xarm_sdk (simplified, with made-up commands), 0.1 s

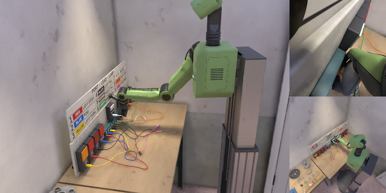R 572 -389 46, 24 29 -93, -14 -93 -33, 7, tips 17 31 106, 18 61 109, 7 46 62, -10 44 55. Base. Camera 308 1197 877, 5 -92 -39, -100 -3 -4
arm.set_servo_cartesian([572.0, -389.2, 46.1, -160.4, -10.5, -12.2])
arm.set_gripper_position(60)
arm.move_thumb(17.1, 31.4, 106.4)
arm.move_index(18.0, 60.6, 109.3)
arm.move_middle(6.7, 45.7, 62.3)
arm.move_ring(-10.1, 43.8, 55.4)
base.move(0.0, 0.0, 0.0)

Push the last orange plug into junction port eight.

arm.set_servo_cartesian([571.9, -389.8, 46.5, -160.3, -10.2, -12.2])
arm.set_gripper_position(134)
arm.move_thumb(17.1, 27.3, 106.3)
arm.move_index(17.1, 69.2, 107.7)
arm.move_middle(6.7, 43.7, 69.3)
arm.move_ring(-10.1, 40.8, 61.4)
